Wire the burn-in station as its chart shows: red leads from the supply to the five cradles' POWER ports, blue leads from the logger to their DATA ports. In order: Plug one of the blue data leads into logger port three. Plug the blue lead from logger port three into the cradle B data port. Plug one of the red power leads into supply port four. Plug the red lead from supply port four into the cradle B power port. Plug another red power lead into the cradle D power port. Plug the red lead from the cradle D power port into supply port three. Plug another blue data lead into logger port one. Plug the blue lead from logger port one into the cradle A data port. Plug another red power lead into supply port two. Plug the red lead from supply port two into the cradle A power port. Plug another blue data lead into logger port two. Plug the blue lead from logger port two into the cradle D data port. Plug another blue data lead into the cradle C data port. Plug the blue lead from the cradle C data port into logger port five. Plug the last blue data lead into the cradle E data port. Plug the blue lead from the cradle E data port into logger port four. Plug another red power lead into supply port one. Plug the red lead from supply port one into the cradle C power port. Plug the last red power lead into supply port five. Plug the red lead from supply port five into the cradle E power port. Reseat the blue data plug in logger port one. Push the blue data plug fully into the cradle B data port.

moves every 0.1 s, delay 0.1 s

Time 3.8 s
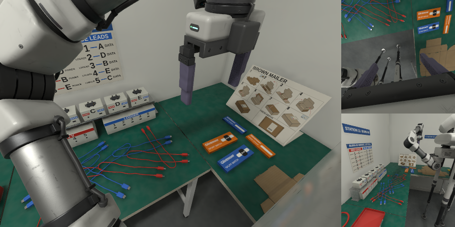C541 R521539312500600500586500551110e443525296 E469541

B504487496
B502493497
hold
hold
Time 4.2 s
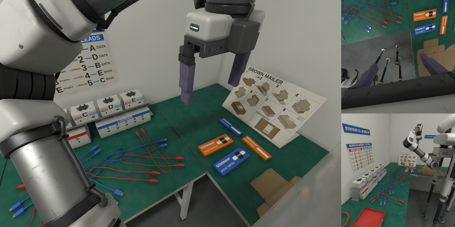C541 R521539312500600500586500551110e444525297 E469541

hold
hold
hold
hold
R501500500
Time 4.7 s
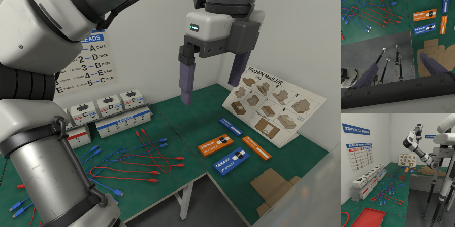C541 R522539312500600500586500551110e444525297 E469541

R503499499500501499500
R506497498501501497500e501503504
R508495497501502495500e502506507
R511494495501502493500e503507510
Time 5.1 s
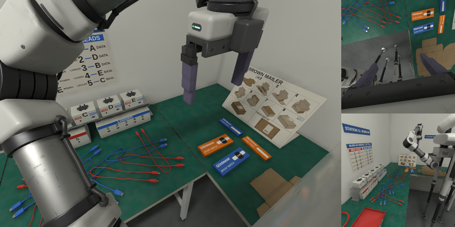C541 R523538311503600501587497550110e444526298 E469541

R515493493501503492500e504508511
R517491492501504490500e506510513
R519488490500504488500e507513516
R520486488500504487500e509514518
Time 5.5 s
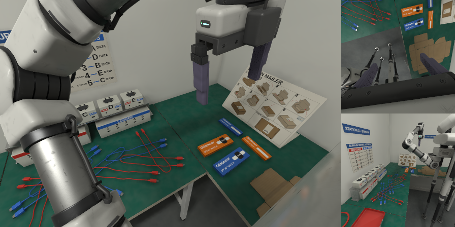C541 R529535308516599502588485545110e446529303 E469541

R521484486499505485500e511515519
R521481484498505483500e513518521
R520478482496506482500e515521523
R518475480495506481500e519522524
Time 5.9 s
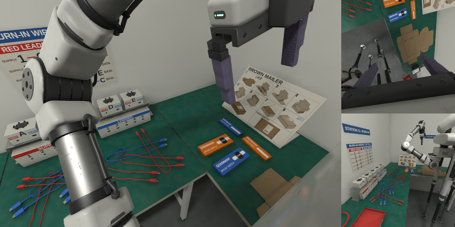C541 R538527302538592498585466540110e451535311 E469541

R516472478493507479500e521524524
R513469477491507478500e524526524
R509467478488508477500e528529524
R504465479485508477500e532531523
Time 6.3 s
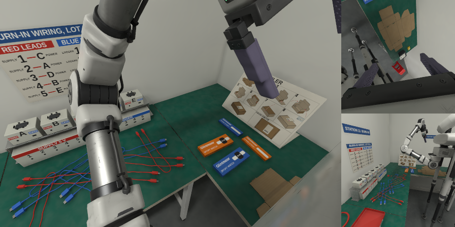C541 R544515293563576484575445537110e459545321 E469541

R499463482483509477500e536533522
R493461485480510477500e540535520
R488461490477511477500e542536517
R482463498474512478500e546540514
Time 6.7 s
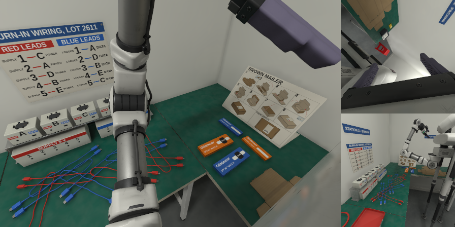C541 R542499286580543457560433544110e474558330 E469541

R478465506472513480500e549541510
R475469514470514481500e553541505
R473473523468515483500
R472480532466517484500e555543494
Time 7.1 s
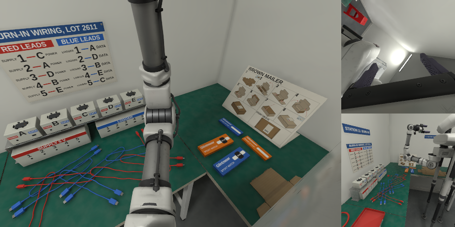C541 R532485290575497434551439561110e494574334 E469541

R472486540465518486500e563543488
R477493543467519487500e560538483
R477496541470520487500e553531480
R474495534473520487500e554521476
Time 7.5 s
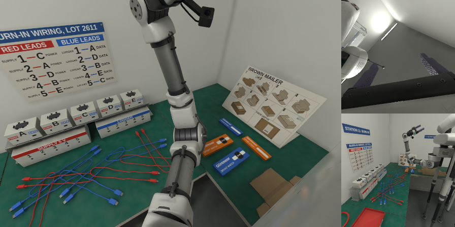C541 R521480307551449430559462571110e517592330 E469541

R474496529475520486500e554512473
R475499528476520486500e552508470
R477506533476520486500e551506466
R480514539476521486500e548506463
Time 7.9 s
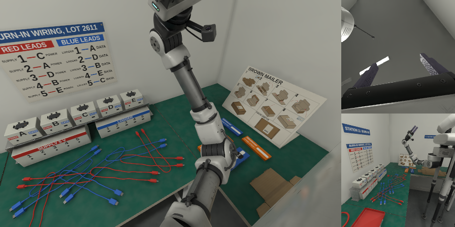C541 R510480321519419445573474563110e539599319 E469541

R485523544476522486500e545508459
R491531546476522487500e542507456
R497539549475523487500e539506453
R499549555472523486500e536507450
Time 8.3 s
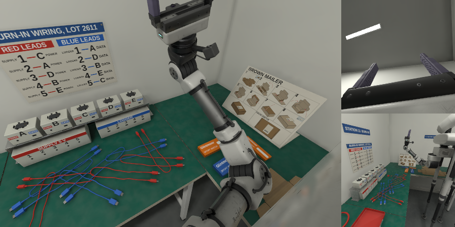C541 R505492340489404476586479546110e557602302 E469541

R492560563467522482500e530507451
R481567564464517478500e521508458
R472570557464511477500e513507469
R468573547466506478500
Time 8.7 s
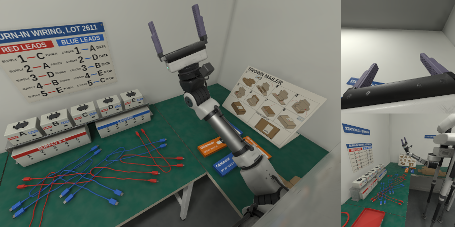C541 R501518366463411528591472531110e569606283 E469541

R468577537468504478500
R471582528470502477500
R475586518471500477500
R479588509471499478500
